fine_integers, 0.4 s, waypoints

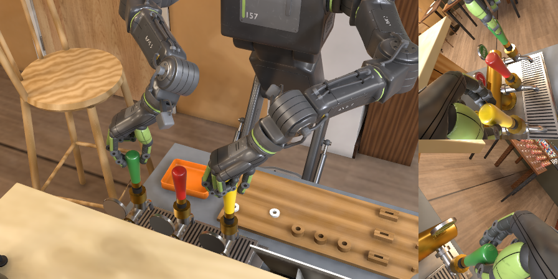R 628 -107 252, 0 0 -100, 41 -91 0, 25, tips 15 27 125, 24 66 126, 6 67 126, -10 40 66, -22 40 59. L 626 112 251, -1 -1 -100, -43 90 0, 27, tips 15 -25 124, 24 -68 126, 6 -67 125, -10 -41 66, -21 -39 59. Base. Camera 1284 384 985, -69 -33 -65, -42 91 -2
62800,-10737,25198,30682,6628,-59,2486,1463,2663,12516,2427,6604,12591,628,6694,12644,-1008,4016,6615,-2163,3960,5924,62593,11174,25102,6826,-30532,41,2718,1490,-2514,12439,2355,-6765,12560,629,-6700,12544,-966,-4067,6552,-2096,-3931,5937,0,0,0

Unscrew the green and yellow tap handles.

62809,-10727,25192,29946,9448,39,635,1885,5946,11143,2119,5056,12068,533,5049,11904,-1006,4016,6149,-2063,3960,5624,62732,11239,25053,9612,-29768,53,827,1594,-4115,12057,2256,-5909,12360,632,-5949,12279,-966,-4067,6252,-2096,-3931,5637,-2,5,-3
